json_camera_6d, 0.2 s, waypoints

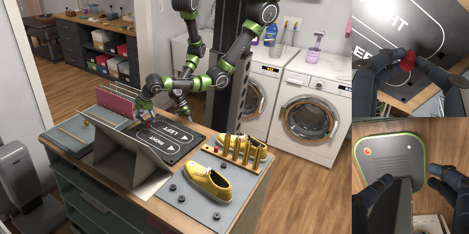R 54 53 1806, 0 83 56, -81 -33 48, 50, tips 0 -34 146, 12 33 146, -12 33 146. L -149 29 1411, 10 84 54, -98 0 19, 10, tips 0 13 144, 12 -14 146, -12 -14 146. Base. Camera 1748, 0 -83 -55
{"right": {"position": [0.054, 0.053, 1.806], "rotation": [-0.584, 0.450, -0.676, -0.812, -0.327, 0.483], "gripper": 0.050, "thumb": [0.000, -0.034, 0.146], "index": [0.012, 0.033, 0.146], "middle": [-0.012, 0.033, 0.146]}, "left": {"position": [-0.149, 0.029, 1.411], "rotation": [-0.155, 0.548, -0.822, -0.983, 0.000, 0.186], "gripper": 0.010, "thumb": [0.000, 0.013, 0.144], "index": [0.012, -0.014, 0.146], "middle": [-0.012, -0.014, 0.146]}, "base": [0.000, 0.000, 0.000]}

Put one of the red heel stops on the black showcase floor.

{"right": {"position": [0.054, 0.053, 1.806], "rotation": [-0.584, 0.449, -0.677, -0.812, -0.328, 0.483], "gripper": 0.050, "thumb": [0.000, -0.034, 0.146], "index": [0.012, 0.033, 0.147], "middle": [-0.012, 0.033, 0.147]}, "left": {"position": [-0.201, 0.020, 1.432], "rotation": [-0.164, 0.548, -0.820, -0.981, -0.004, 0.194], "gripper": 0.000, "thumb": [0.000, -0.003, 0.136], "index": [0.012, 0.000, 0.140], "middle": [-0.012, 0.000, 0.140]}, "base": [0.000, 0.000, 0.000]}
